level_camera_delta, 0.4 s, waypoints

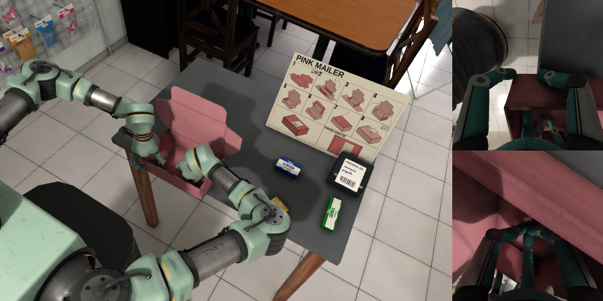R -60 936 620, -19 88 44, -57 26 -78, 4, tips 0 -11 146, 7 4 144, -9 6 147. L -200 932 639, 0 100 0, -3 0 100, 43, tips 0 28 145, 26 -15 145, -27 -14 145. Base. Camera 1753, 6 80 60, 100 -7 0

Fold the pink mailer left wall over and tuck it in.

R501515498499500500528t500499500i538518510m500500500 L500501502500500500479t500493499i493504498m511505497 B500500500
